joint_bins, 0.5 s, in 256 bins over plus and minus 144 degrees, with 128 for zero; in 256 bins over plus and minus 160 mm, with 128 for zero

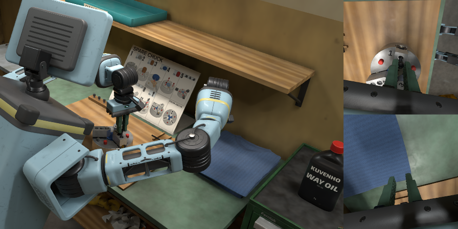R joints 139 43 -96 73 -80 100 -59, 600 -337 161, 0 -1 -100, -100 3 0, 22. L joints 135 2 -85 91 105 -95 -11, 421 -71 147, 0 0 -100, -98 21 0, 12. Torso joints 352. Base. Camera -377 -901 893, 69 52 -50, 65 -75 11

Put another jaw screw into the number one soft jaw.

128 128 128 128 128 128 128 50 127 128 128 128 127 129 128 0 128 128 128 128
